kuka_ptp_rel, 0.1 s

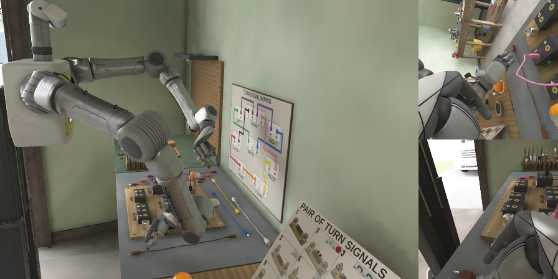R joints 63 60 -124 79 -22 61 81, 376 -317 42, -63 -3 -78, -6 100 0, 9, tips 15 32 134, 17 68 135, 7 47 80, -11 43 72. L joints 99 24 -130 78 34 41 -7, 648 -136 238, 37 -60 -71, 85 53 0, 21, tips 14 -25 134, 17 -77 135, 7 -47 80, -11 -43 71. Torso joints 885. Base. Camera 280 -1316 680, 28 92 -27, 96 -28 3

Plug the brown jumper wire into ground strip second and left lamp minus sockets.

R: PTP_REL {A1 -0.67, A2 0.27, A3 -0.24, A4 0.94, A5 -0.39, A6 -1.53, A7 0.42}
R: GRIP(9.8)
L: GRIP(21.1)
